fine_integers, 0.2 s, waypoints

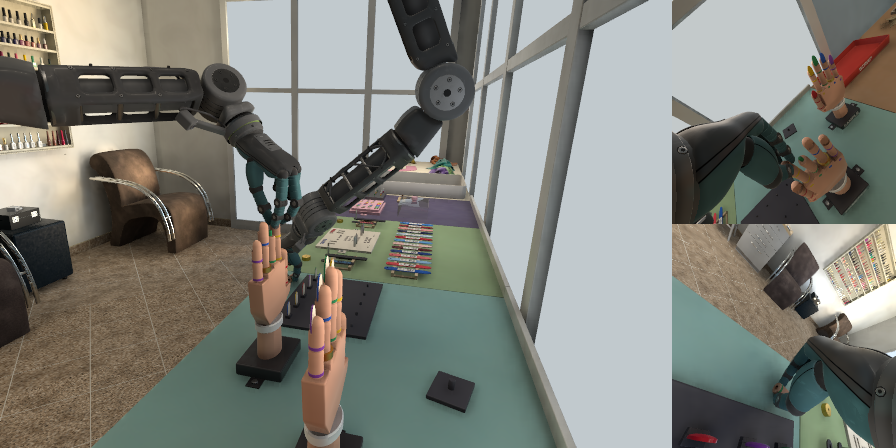R 262 -242 17, 10 -29 -95, 94 34 0, 4, tips 15 33 124, 16 59 125, 6 45 63, -10 43 56. L 33 -54 251, 0 -5 -100, 93 37 -2, 0, tips 17 -40 123, 24 -54 126, 5 -56 125, -10 -43 56. Camera -503 283 425, 72 -63 -28, -66 -75 2
26168,-24174,1736,16514,23506,-2661,368,1512,3339,12389,1625,5941,12527,633,4473,6267,-985,4275,5556,3272,-5390,25088,17419,25818,-631,35,1667,-3955,12291,2445,-5424,12597,459,-5556,12481,-1004,-4307,5583

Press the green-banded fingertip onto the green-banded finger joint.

26219,-24129,1736,16466,23499,-2675,0,1627,4512,12010,1737,4807,12143,632,4515,6217,-984,4325,5563,3355,-5182,24777,17512,25786,-508,80,1743,-5876,11485,2078,-4090,12049,502,-4514,11969,-1001,-4219,5579
